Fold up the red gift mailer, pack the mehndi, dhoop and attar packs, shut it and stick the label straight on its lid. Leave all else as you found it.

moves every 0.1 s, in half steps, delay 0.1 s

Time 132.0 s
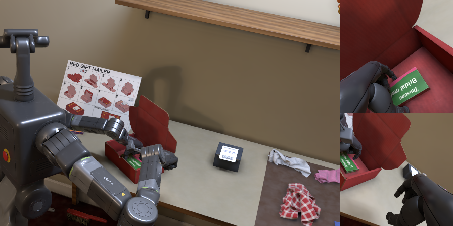C528 R519736570509598519541479589023t515521624i515573625m506544574r490540566l478539559e500696461 L488766629500600500424500435044t515494624i515414626m506456574r490460566l479461559e396732644

L498408501i500499500
L490388504500506500500
L476386508500518500500e506452536
L442424520501540502500
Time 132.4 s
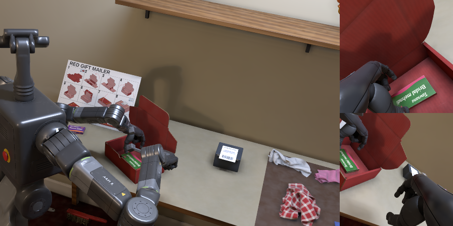C528 R519736570509598519541479589023t515521624i515573625m506544574r490540566l478539559e500696461 L486746629500600500421500438045t515494624i515413626m506456574r490460566l479461559e400724648

L408462529500562500500
L387494535498574501500
L386502533498576501500
L386508533498578501500
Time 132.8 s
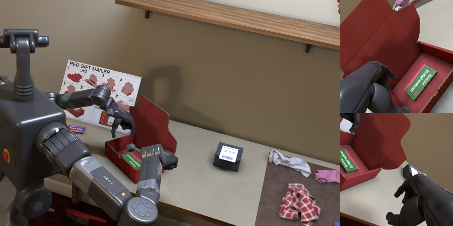C528 R519736570509598519541479589023t515521624i515573625m506544574r490540566l478539559e500696461 L468738635500600501402500478045t515494624i515413626m506456574r490460566l479461559e374720661

L388508532498576501500
L386508533498576501500
L387508535498576501500
L388508537497576499500
